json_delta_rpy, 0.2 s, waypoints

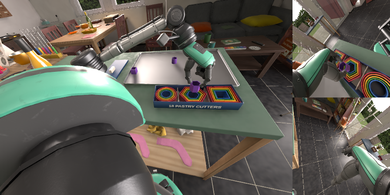R 462 -259 366, -1 0 -100, 100 0 -1, 96, tips 15 -12 123, 21 106 124, 4 106 125, -13 107 122, -28 104 102. L 420 257 89, -1 -1 -100, -31 95 -1, 16, tips 15 -26 124, 16 -69 125, 6 -45 63, -10 -42 56, -22 -42 51. Base. Head 57 40. Camera 118 71 355, 30 64 -70, 83 -54 -14

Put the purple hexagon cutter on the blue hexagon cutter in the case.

{"right": {"position": {"x": 0.0, "y": 0.0, "z": 0.1}}, "left": {"position": {"x": -7.4, "y": -3.8, "z": -3.3}, "rotation": {"roll": -0.1, "pitch": 0.2, "yaw": -0.4}, "grip": 0.00, "thumb": {"thumb_x": 0.7, "thumb_y": -7.0, "thumb_z": -1.4}, "index": {"index_x": 0.7, "index_y": 6.8, "index_z": -1.4}, "middle": {"middle_x": 0.0, "middle_y": 0.5, "middle_z": 0.6}, "ring": {"ring_x": -0.5, "ring_y": 0.5, "ring_z": 0.6}, "little": {"little_x": 0.7, "little_y": 0.8, "little_z": 0.6}}, "base": {"forward": 0.0, "left": 0.1, "turn_left": 0.0}, "head": {"pan": -0.1, "tilt": -0.1}}
